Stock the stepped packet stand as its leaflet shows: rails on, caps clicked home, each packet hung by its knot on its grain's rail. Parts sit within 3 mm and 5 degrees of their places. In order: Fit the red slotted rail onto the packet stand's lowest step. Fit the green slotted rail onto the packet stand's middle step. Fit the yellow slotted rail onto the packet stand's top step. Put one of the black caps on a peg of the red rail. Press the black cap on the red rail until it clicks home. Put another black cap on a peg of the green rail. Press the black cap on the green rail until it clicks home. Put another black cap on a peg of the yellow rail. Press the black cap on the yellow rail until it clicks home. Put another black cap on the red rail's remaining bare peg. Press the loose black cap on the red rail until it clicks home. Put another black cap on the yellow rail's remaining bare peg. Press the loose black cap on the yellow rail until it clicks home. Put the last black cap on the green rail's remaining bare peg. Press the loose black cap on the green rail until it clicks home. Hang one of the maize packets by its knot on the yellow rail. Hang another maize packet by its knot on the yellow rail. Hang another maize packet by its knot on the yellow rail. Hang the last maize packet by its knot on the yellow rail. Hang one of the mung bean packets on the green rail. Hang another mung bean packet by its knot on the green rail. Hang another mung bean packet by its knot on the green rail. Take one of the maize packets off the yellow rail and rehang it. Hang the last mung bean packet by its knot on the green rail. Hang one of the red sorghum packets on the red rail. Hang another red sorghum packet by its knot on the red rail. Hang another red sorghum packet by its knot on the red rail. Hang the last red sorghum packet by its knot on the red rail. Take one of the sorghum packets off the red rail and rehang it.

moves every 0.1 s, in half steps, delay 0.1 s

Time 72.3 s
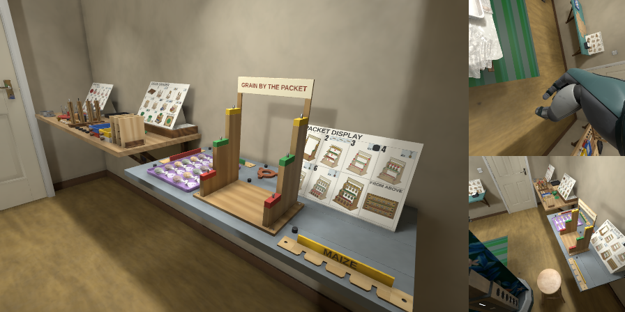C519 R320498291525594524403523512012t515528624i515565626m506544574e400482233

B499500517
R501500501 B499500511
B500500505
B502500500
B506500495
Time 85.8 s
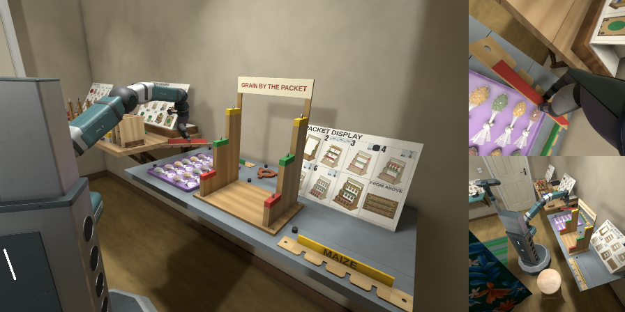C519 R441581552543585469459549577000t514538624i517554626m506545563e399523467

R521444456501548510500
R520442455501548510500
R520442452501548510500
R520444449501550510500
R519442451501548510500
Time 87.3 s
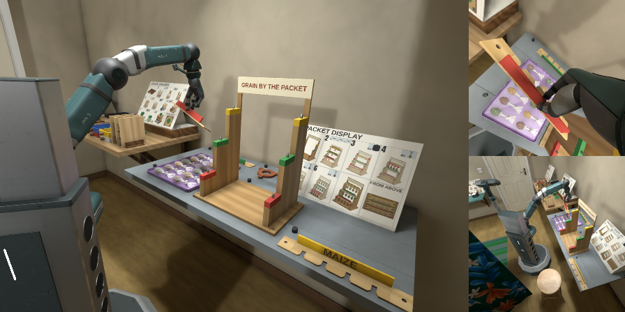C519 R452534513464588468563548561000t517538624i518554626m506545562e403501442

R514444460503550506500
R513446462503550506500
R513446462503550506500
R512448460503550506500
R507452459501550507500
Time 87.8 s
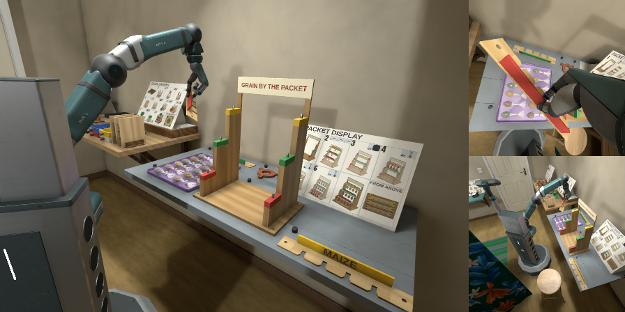C519 R455519504450586493582550527000t517538624i518554626m506545562e404499437

R506456458501550507500
R504460456500550506500
R502464451499552507500
R499470448499552507500
R497476446497550508500
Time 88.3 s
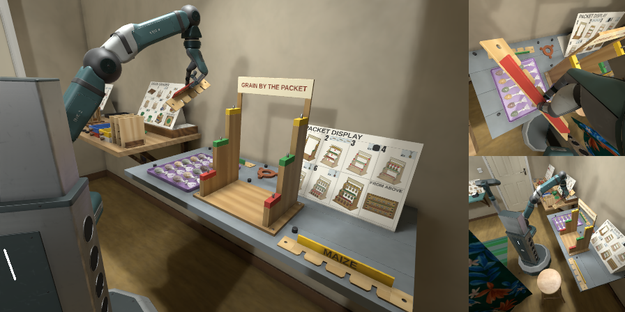C519 R455507493447583519582556485000t517538624i518554626m506545562e403495431

R495482443496550510500
R495490441494550508500t501508498i501489495
R493496439494550508500
R493504439493550510500
R493514439491548511500
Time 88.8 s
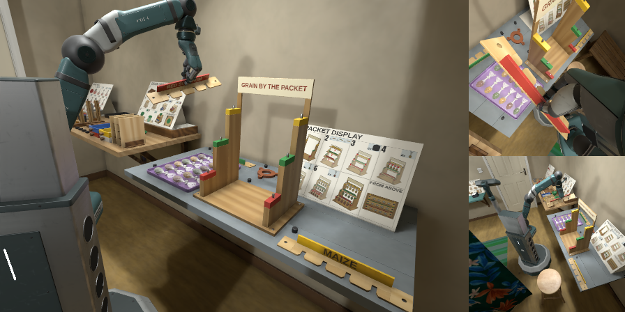C519 R454504478455580540561560448000t517537624i517553625m506545562e397489421

R495520441489548511500
R496526442489548511500
R502534445489548511500
R507538448487548510500
R516544453486546511500
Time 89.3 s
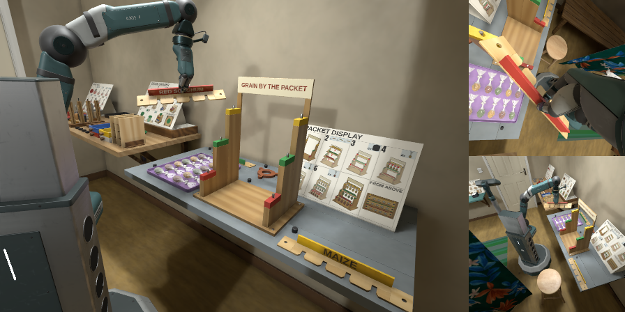C519 R454511461469581550523558422000t517537624i517553625m506545562e390485412

R523548458486546511500
R536552462486546511500
R545554466486544511500
R557560469487542510500
R564562471487540507500
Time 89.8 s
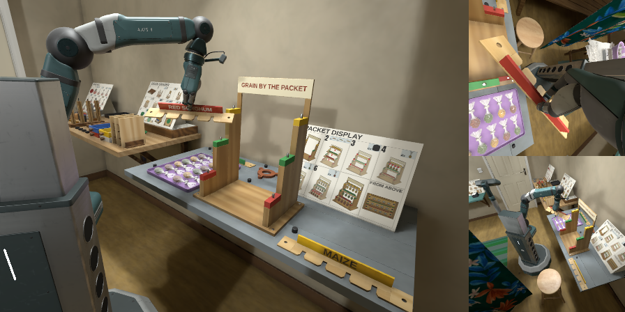C519 R465526449482585550481547414000t517537624i517553625m506545562e395486411

R572564474487536507500
R579566475487534507500
R581570474489532506500
R579574469490532504500
R578578468490530504500
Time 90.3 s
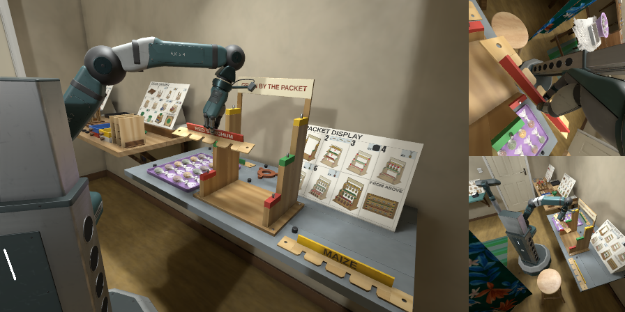C519 R486544440492589545450535421000t517537624i517553625m506545562e414495414

R575582468490528504500
R568580466493524504500
R558574468493522504500
R541558473494518503500
R526540483496512501500
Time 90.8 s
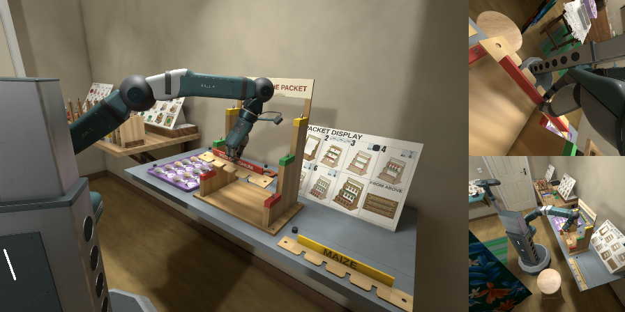C519 R504566430497592539431526433000t517537624i517553625m506545562e434512413

R511518492
Rt501510497
hold
hold
hold
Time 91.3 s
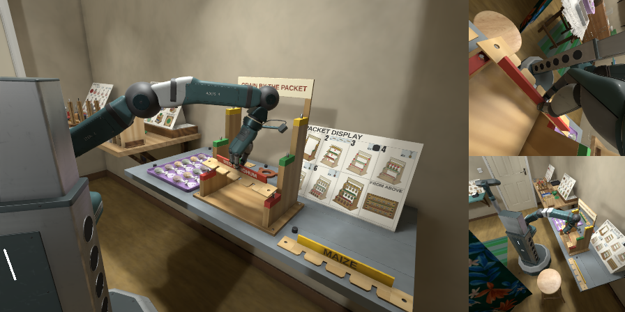C519 R507570429498593538428525435000t516537624i517553625m506545562e438517413

hold
R499496499501496496500
R497494497506492492500
R497496497509490489500
R497502497509488486500
R499504499507488487500
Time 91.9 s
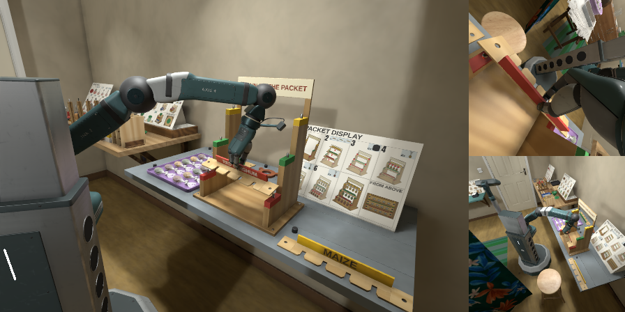C519 R507569428501591541433531433000t516537624i517553625m506545562e435512412

R499502499504492490500
R500502500503496494500
hold
hold
R500514500500498503500
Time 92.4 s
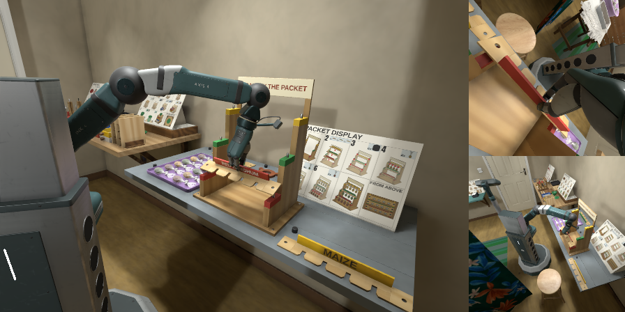C519 R507570428505589545440539430000t516537624i517553625m506545562e430507410

R500526500
R501522501
R499510501
R501504504
R504502507
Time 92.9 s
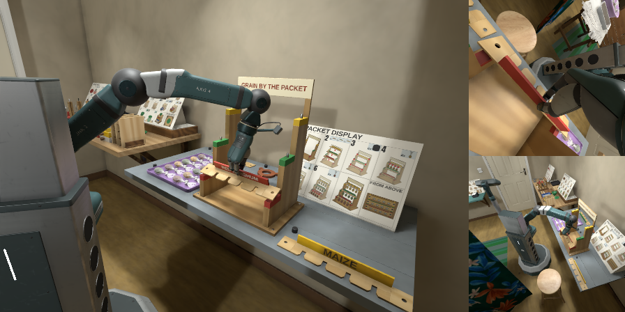C519 R506574428504589545440538429000t516537624i517553625m506545562e431508411

R504500507
R506500506
R504506504
R501510501
R499506499
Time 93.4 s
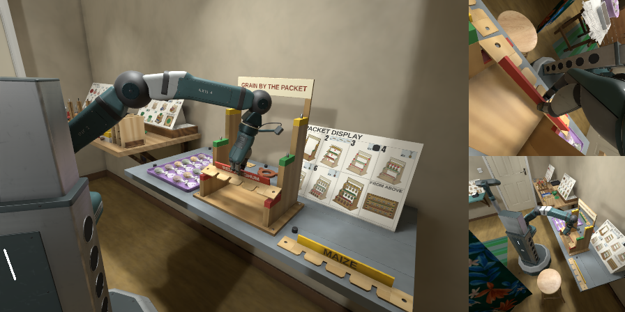C519 R508575430503589545440538429000t516537624i517553625m506545562e433510412

R497502497
R499500499
R501500501
hold
hold
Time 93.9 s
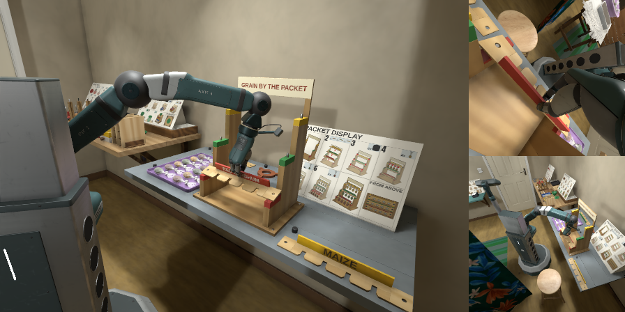C519 R508576430504589545440538429000t516537624i517553625m506545562e433510412

hold
Rt500505499i500495499
Rt500499500i500499500
Rt500498500i500502500
Rt500496500i500504500
Rt500496500i500505500
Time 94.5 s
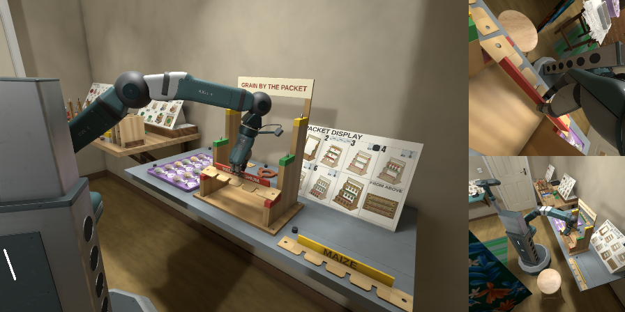C519 R508576430504589545440538429000t516535625i517555626m506545562e433510412

Ri500504500
Ri499503500m500500501
Rm500500502
Rt500501500i499502500m500499507
Rt499501500m500500505
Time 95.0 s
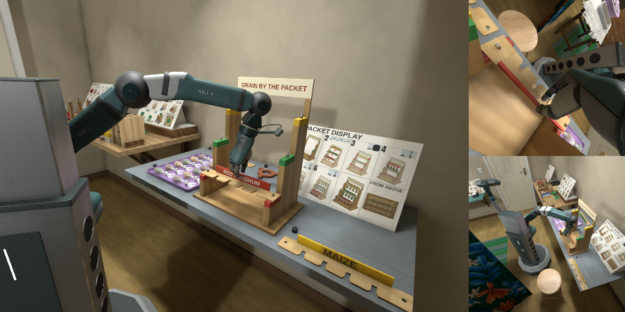C519 R508576430504589545440538429006t516532625i516560626m506545564e433510412

R500502503m500500503
R501508504500498500500m500498504
R504512504m500498504
R506516506m500499504
R504502504
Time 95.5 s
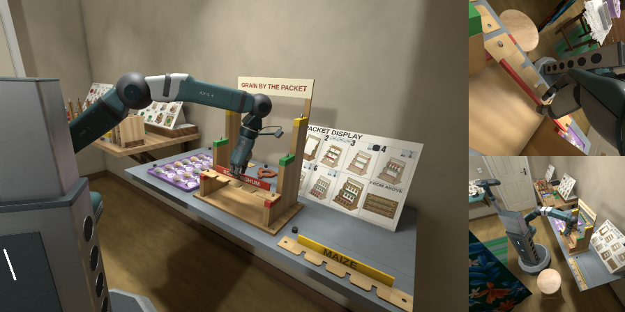C519 R508578431503589545441538429005t515532625i516561626m506542571e433511412

R501478499m500501502
R492452500501496499500t500495500i499505500
R476434513506486497500m500501502
R460428531509472494500
R445430546511462492500
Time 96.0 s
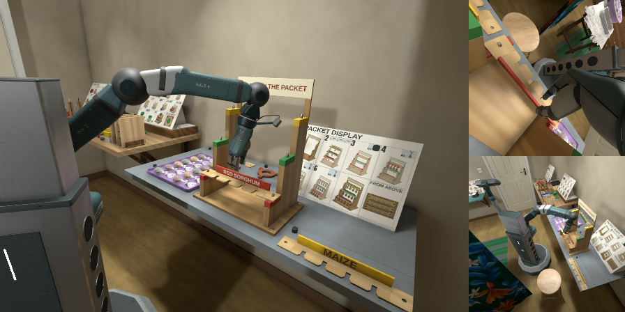C519 R505567433501588548447541426011t515528625i515565626m506543574e431508412

R436432555511456489500
R436434558513454485500
R440434559514452483500
R443434559513452482500
R444436560513450479500
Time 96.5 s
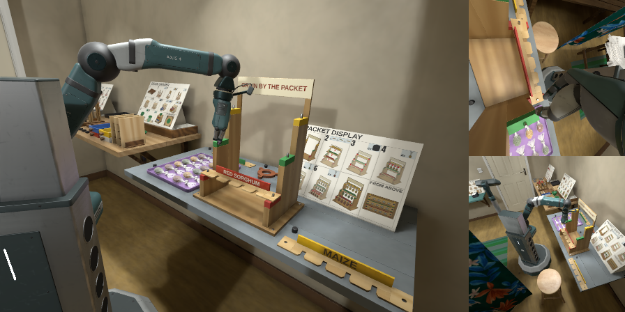C519 R488549450491582556489555417013t515527625i515566626m506544574e411493414

R446440562513448476500
R453448561511450477500
R459458558510450482500
R467470549506456486500
R477482537504468490500
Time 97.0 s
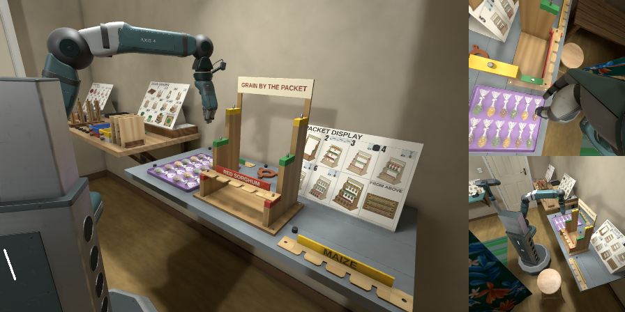C519 R475535466479579557538560430013t515527625i515566626m506544574e395486412

R487490524501480493500
hold
hold
R500500500500500500500
hold
B503500499
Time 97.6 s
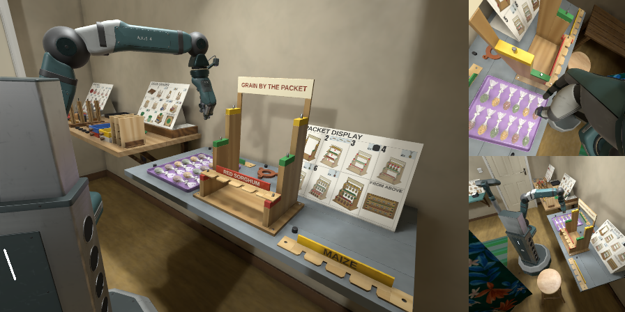C519 R473533470475580555549560436013t515527625i515566626m506544574e392486412

B513500494
B527500488
B539499483
B549499478
B556499476
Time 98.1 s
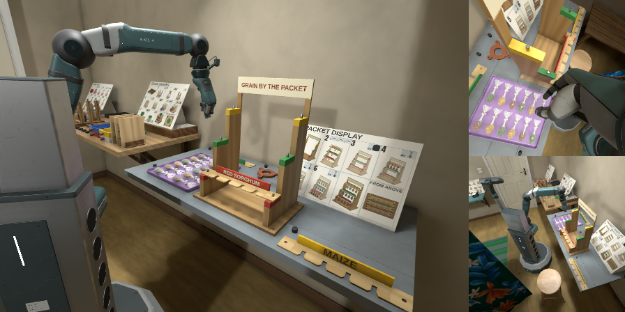C519 R473533479478580556546560434013t515527625i515566626m506544574e391486422

B560499474
B561498473
B557499474
B550499479
B539499483
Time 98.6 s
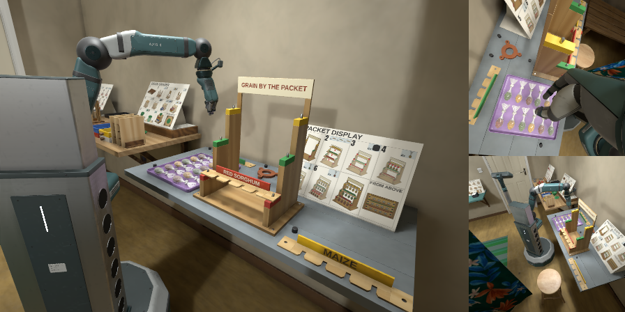C519 R475533500483580558539559430013t515527625i515566626m506544574e388486451

B527499488
B513500495
hold
hold
hold
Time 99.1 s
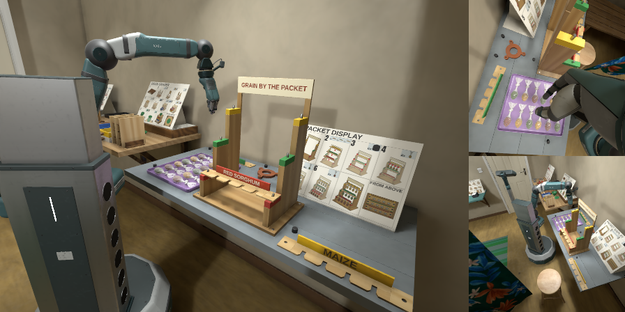C519 R476533506485580559537560429013t515527625i515566626m506544574e387486463

hold
hold
R507510510500490497500
R514524523500476492500
R520542537500460486500
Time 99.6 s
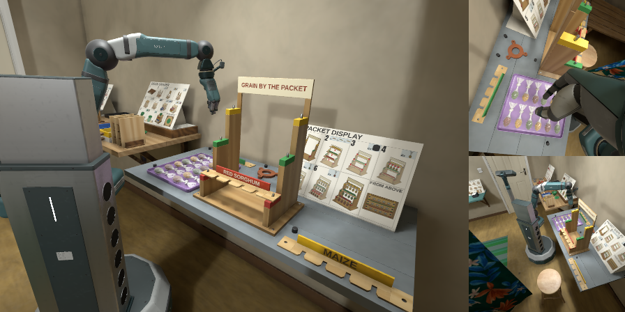C519 R477534508483580558542559431013t515527625i515566626m506544574e388486463

R525554548500448480500
R531562557499440476500
R531566562496434473500
R529568564495432472500
R528570565495434469500
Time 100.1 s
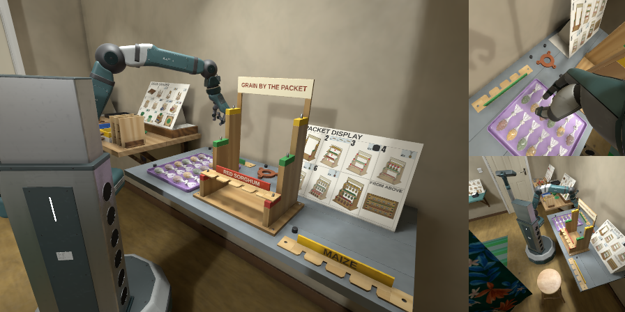C519 R484550521471586543582545464013t515527625i515566626m506544574e393488467

R525570565493436467500
R524568567492436466500
R522570565490436465500
R519570565489438463500
R517570565486438463500
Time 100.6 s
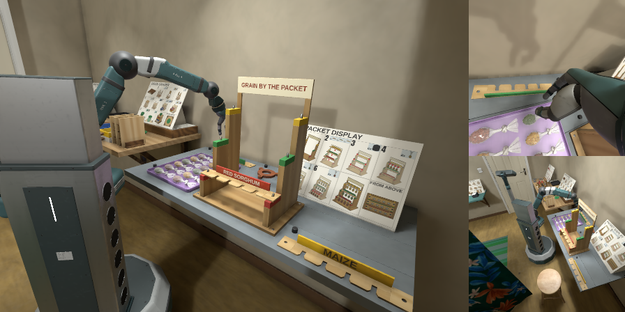C519 R491570537480596518597516518013t515527625i515566626m506544574e400493475

R517570565485440462500
R515566561485444462500
R512560555486450463500
R507548544487462470500
R504532530492474480500
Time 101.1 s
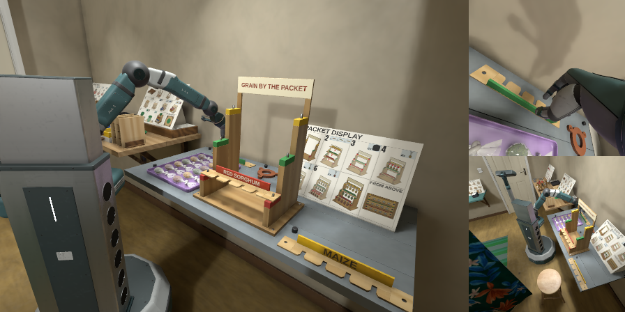C519 R497587552509600499577493564013t515527625i515566626m506544574e406500484

R501516516497486489500
hold
R499500501
hold
R500500500500500500500
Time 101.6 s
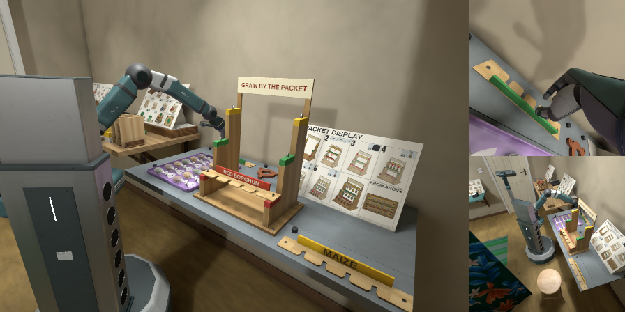C519 R498590555516599498570490571013t515527625i515566626m506544574e408502486

hold
R500508500t500503500i500498500
R500522500
R503538500i500498500
R503552500
R503552500t500506500i501494500
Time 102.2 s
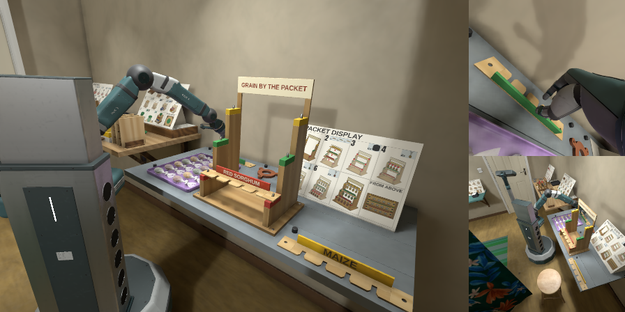C519 R498595555516599498570490571009t515530625i515564626m506544574e409504487

R504540499
R503524497t500506500i501494500
Rt500506500i501494500
Rt500506500i501494500
R500500500t500506499i501494499
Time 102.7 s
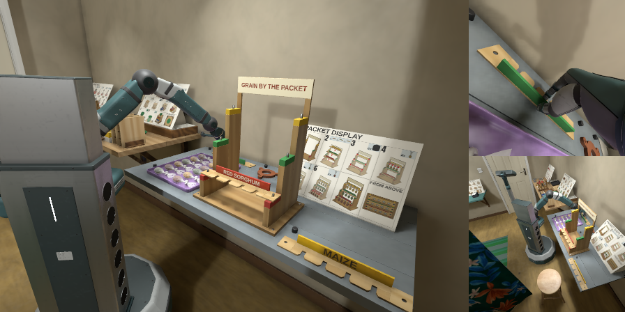C519 R498604555517599498570490571000t515536625i516557626m506544574e412507489

Rt500504498i500496498
Rt501507497i501493497m500500498
Rt501511496i501489496m500500497
hold
Rm500500497
Ri502490496m500500497
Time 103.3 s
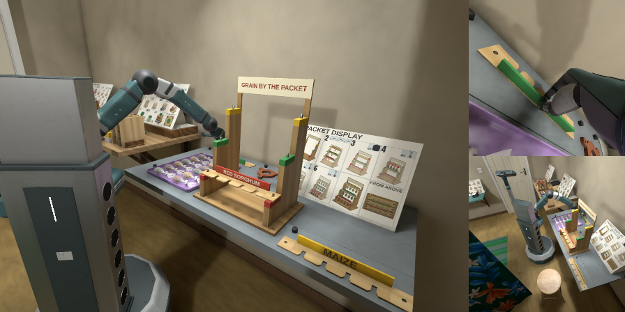C519 R498604555517599498570490571000t515538624i516555626m506544571e412507489

Rm500500497
R499488501
R499470501m500500497
R499458501
R499454501
R500464500m500500497
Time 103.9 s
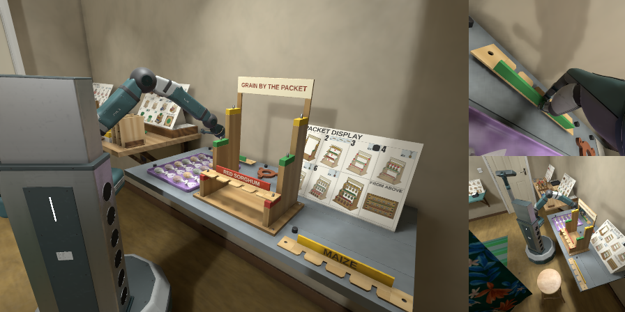C519 R498599555517599498570490571000t515539624i517555625m507544567e411505488

R500482500
hold
Rm500501498
hold
R493492499501502501500
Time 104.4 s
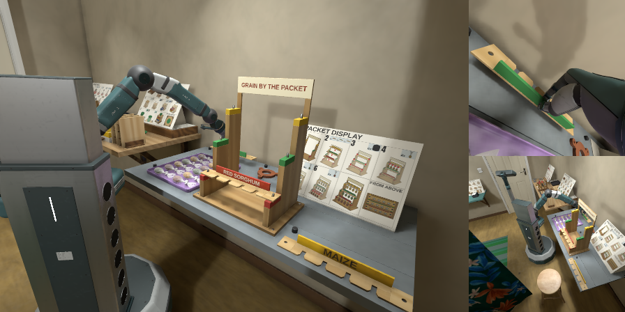C519 R498594555517599498570490571000t515539624i517555625m507544564e409503487

R480482497501504504500
R460466494504506507500
R442448493508510511500
R425436490510512516500
R415430488510514518500
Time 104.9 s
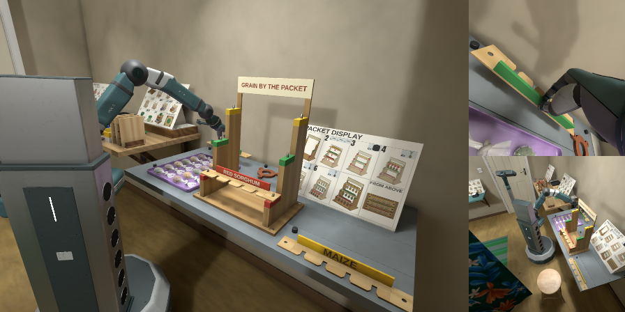C519 R490587554511599501574491567000t515539624i517555625m507545563e403498484

R410428485508516520500
R408426484508516520500
R407426485508514520500
R408428487508514520500
R407428488507514521500
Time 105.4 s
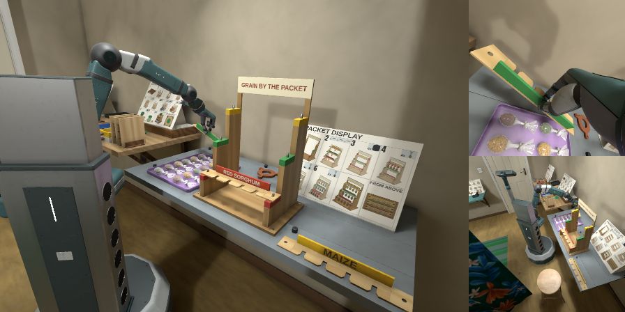C519 R465568551496599510583498555000t515539624i517555625m507545563e384486471

R404428488504514521500
R400430490504512521500
R398434491504512521500
R395440491500510523500
R394446492497508523500
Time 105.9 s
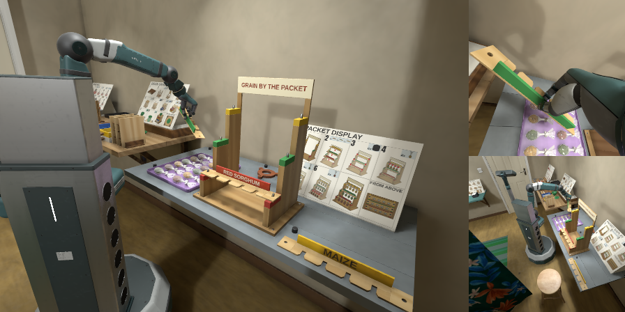C519 R439549547479596518589511544000t515539624i517555625m507545563e367482457

R390452494496506524500
R385458495493506524500
R383462498490504524500
R380468498487504524500
R378472499486502523500
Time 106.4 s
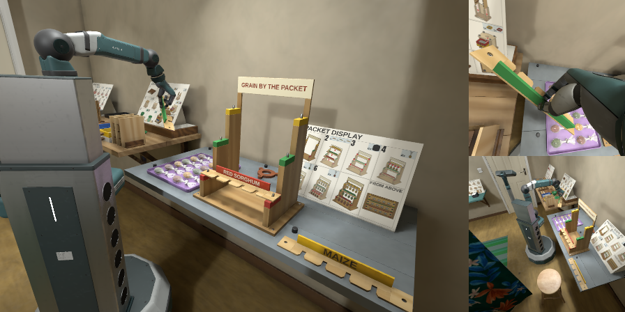C519 R409536545461591516587531538000t515539624i517555625m507545563e359482447

R377472501484502521500
R376470499484502518500t503510497i501491497
R376470499483502517500
R380468495483504514500
R388470492483504511500
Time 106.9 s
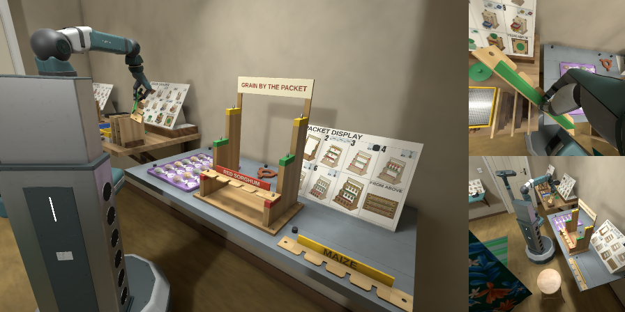C519 R378528543446584505581550530000t515539624i516555626m507545563e361482443

R405472490486502508500
R429480491490502504500
R456486493493502501500
R480494497496500501500
R493498501
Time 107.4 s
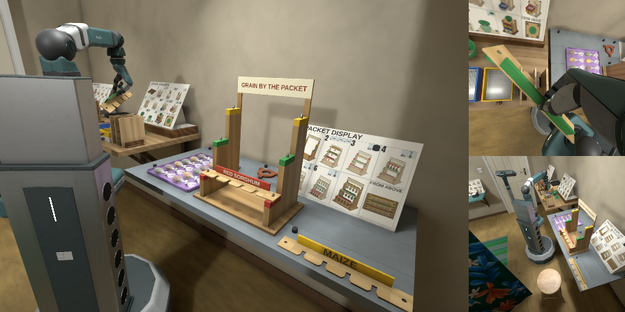C519 R357522540441581498579558521000t516539624i516555626m507545563e363482445

hold
hold
Rt501509496i502490496
hold
B494500493
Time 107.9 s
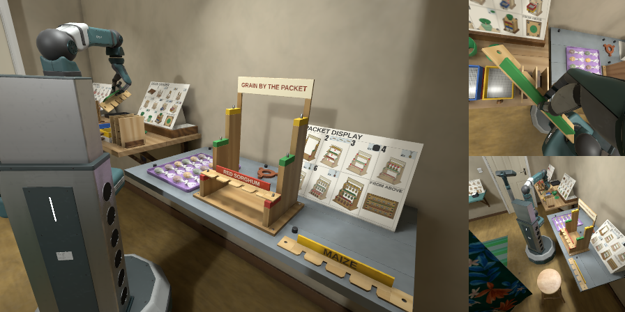C519 R356522541441581497579558521000t516539624i516555625m507545563e363482445

B483500481
B470501468
R501498496 B459502456
B451502446
B444503439
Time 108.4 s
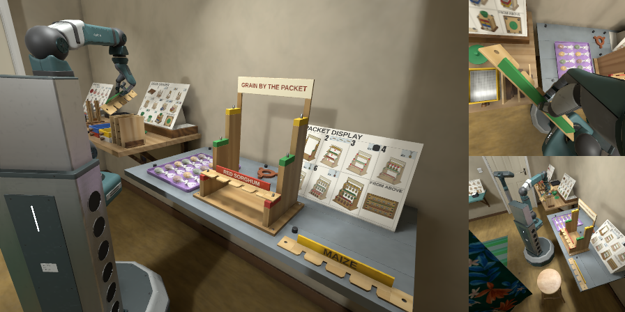C519 R369522526441581504581558512000t516539624i517555625m507545563e364482433

R501498499 B439504433
B436504430
B436504431
B439504434
B445503440
